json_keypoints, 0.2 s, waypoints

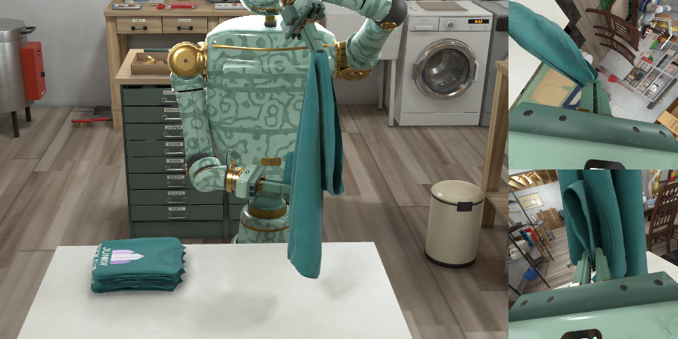R 479 24 1072, 28 96 -6, 96 -28 -1, 9. L 518 75 1427, 72 30 -63, 48 43 76, 3. Base. Camera 2116 -125 1803, -92 4 -38, 4 100 1
{"right": {"points": [445.7, -91.6, 1079.7, 464.7, 27.6, 1072.6, 493.0, 19.5, 1072.4]}, "left": {"points": [431.2, 39.3, 1501.7, 523.3, 80.0, 1435.5, 511.9, 69.9, 1417.6]}, "base": [0.0, 0.0, 0.000]}

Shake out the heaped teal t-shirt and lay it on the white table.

{"right": {"points": [445.9, -91.8, 1079.2, 467.2, 26.7, 1072.1, 490.9, 19.9, 1071.9]}, "left": {"points": [430.9, 39.0, 1501.9, 523.5, 80.1, 1436.3, 511.3, 69.3, 1417.2]}, "base": [0.1, -0.1, 0.000]}
